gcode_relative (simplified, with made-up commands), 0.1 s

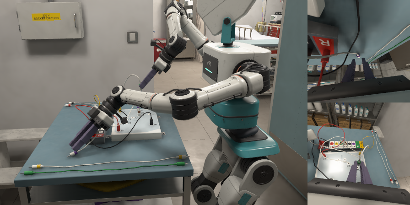R 436 -93 185, 58 -28 -76, -30 -95 11, 13. L 722 203 40, 70 31 -64, -41 91 -1, 26. Base. Camera 530 1158 523, -11 -94 -32, -99 12 -2

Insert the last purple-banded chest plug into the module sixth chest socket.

T1 G91 G1 X11.8 Y7.4 Z-22.9 A0.8 B-3.0 C-2.9 S0.0
